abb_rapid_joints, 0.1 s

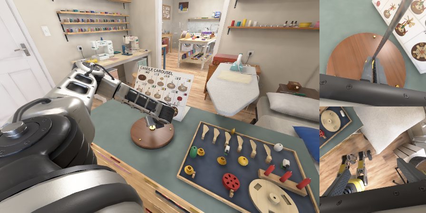R joints 161 65 -120 107 128 -116 44, 300 -320 454, 0 0 -100, 0 -100 0, 110. L joints 92 71 -124 111 39 -85 -51, 400 486 93, 20 68 -71, 96 -28 0, 5. Torso joints 412. Base. Head 50 34. Camera 97 68 534, 53 63 -56, 77 -64 0
T_ROB_R: MoveAbsJ [161.2,64.7,-120.0,107.4,128.3,-115.7,43.7], vmax, fine, tool0;
T_ROB_R: g_MoveTo 110.0;
T_ROB_L: MoveAbsJ [92.3,70.8,-124.2,110.6,38.9,-85.1,-51.1], vmax, fine, tool0;
T_ROB_L: g_MoveTo 4.7;
Set_torso [411.8];
Set_base [0.0,0.0,0.0];
Set_head [49.9,34.0];

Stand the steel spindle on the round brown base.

T_ROB_L: MoveAbsJ [91.7,70.4,-124.3,110.1,38.7,-84.7,-50.6], vmax, fine, tool0;
T_ROB_L: g_MoveTo 0.0;
